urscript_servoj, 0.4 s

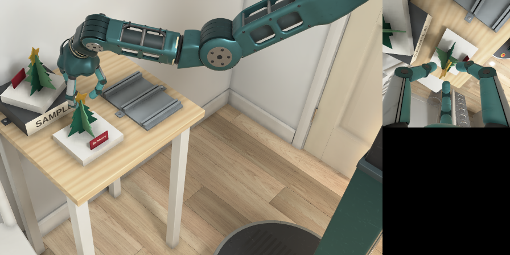R joints -39 46 52 -27 -63 -135, 578 345 158, 6 4 -100, -100 0 -6, 45, tips 0 -30 152, 27 15 152, -27 15 153. Torso joints 764. Base. Camera -209 861 983, 44 -55 -71, -73 -68 7
servoj([-0.6800, 0.7946, 0.9057, -0.4716, -1.0979, -2.3624])
rq_move(178)
set_thumb([0.000, -0.030, 0.152])
set_index([0.027, 0.015, 0.152])
set_middle([-0.027, 0.015, 0.153])
set_torso([0.764])
set_base([0.000, 0.000, 0.0000])

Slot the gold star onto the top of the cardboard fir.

servoj([-0.6826, 0.7897, 0.9964, -0.4551, -1.1760, -2.4023])
rq_move(177)
set_thumb([0.000, -0.031, 0.152])
set_middle([-0.027, 0.016, 0.153])
set_base([0.000, 0.000, 0.0002])
